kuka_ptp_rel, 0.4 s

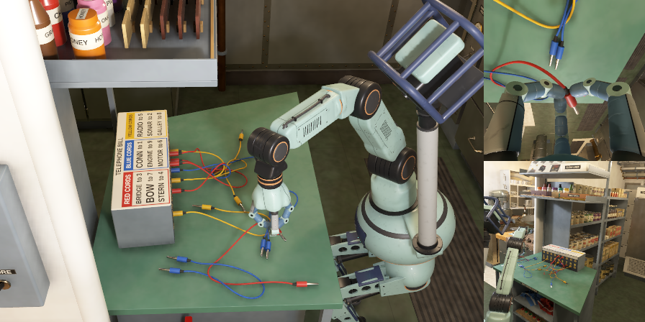R joints -44 17 65 -1 87 -113, 396 366 98, -9 12 -99, -91 39 12, 6, tips 0 -7 130, 12 11 132, -10 -1 130. Torso joints 47. Base. Camera 521 1277 1112, -4 -76 -65, -100 3 2

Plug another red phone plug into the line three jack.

PTP_REL {A1 8.09, A2 -1.85, A3 -0.52, A4 0.29, A5 -2.12, A6 26.77}
GRIP(0.0)
